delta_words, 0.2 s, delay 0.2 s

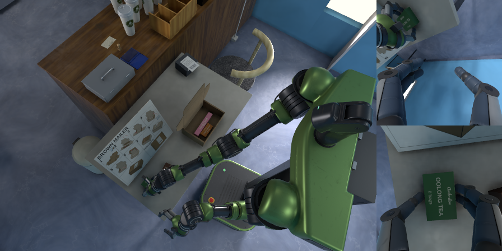R -170 1368 197, -29 93 23, 61 0 79, 59, tips 0 -39 146, 12 37 147, -12 38 147. L -68 1205 1, -64 76 12, 25 35 -90, 61, tips 0 40 145, 12 -39 146, -12 -39 146. Base. Camera 2170, 3 92 39, 100 -4 0

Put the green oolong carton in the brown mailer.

R right 0 close 23t500512498i500490499m500491499 L right 0 open 1t500500500i500501500m500500500 B500500500
